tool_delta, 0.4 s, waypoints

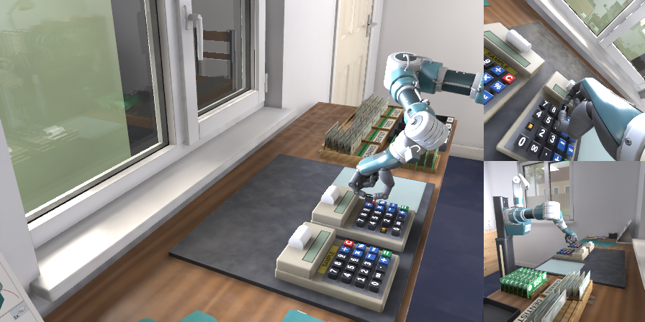R 315 551 967, -1 100 1, -91 -1 41, 8, tips 18 30 107, 18 61 108, 7 45 63, -10 43 56, -22 41 51. Base. Camera 1413, -1 42 91, 100 1 0

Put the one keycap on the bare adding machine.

R535453532501500507492t500506497i501493496m500500500r500499500l500500500 B500500500
